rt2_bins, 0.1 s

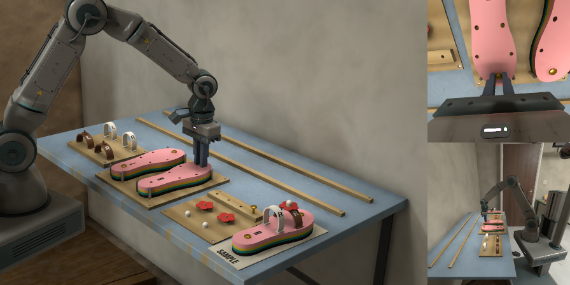R 453 -294 51, 0 0 -100, 21 98 0, 14. Base. Camera -775 -1236 719, 75 55 -37, 60 -80 3

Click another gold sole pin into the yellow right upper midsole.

0 128 128 127 128 128 128 255 128 128 128
